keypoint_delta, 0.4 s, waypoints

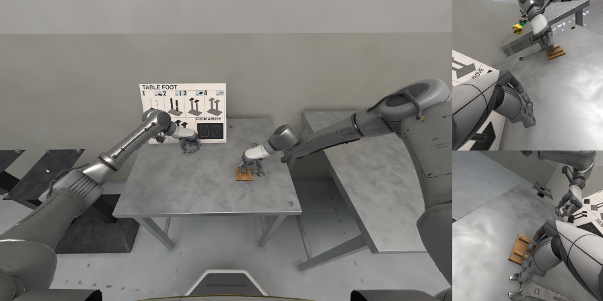R 107 637 435, -5 99 -12, -100 -4 8, 14, tips 16 29 122, 18 72 123, 6 47 80, -11 43 71. L -163 609 538, 8 99 -10, -94 4 -34, 1, tips 18 -38 122, 19 -63 124, 7 -47 74, -11 -44 66. Base. Head 0 48. Camera 1403, 0 75 67, 100 0 0

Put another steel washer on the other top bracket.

R500500500494501501505501500t501505500i500496500m500500500r500500500 L500500500504500501496500498t501498499i500502499m500500500r500500500 B500500500 E499500
